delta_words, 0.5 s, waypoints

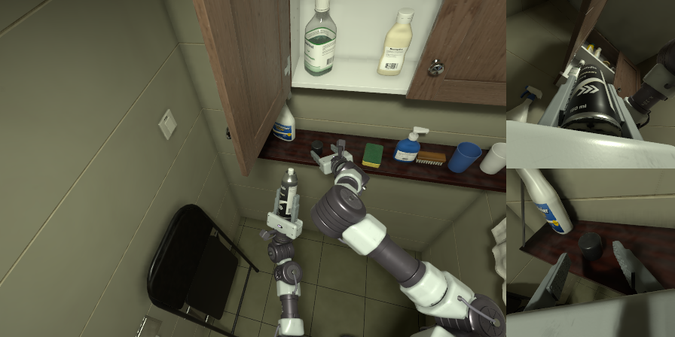R 167 884 717, -26 41 87, 96 0 28, 74. L 13 742 446, 17 -86 48, 79 -18 -59, 49. Camera 2020, -10 80 59, 99 13 0

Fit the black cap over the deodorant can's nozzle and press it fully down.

R left 18 down 39 away 61 tipaway 0 L away 1 close 9
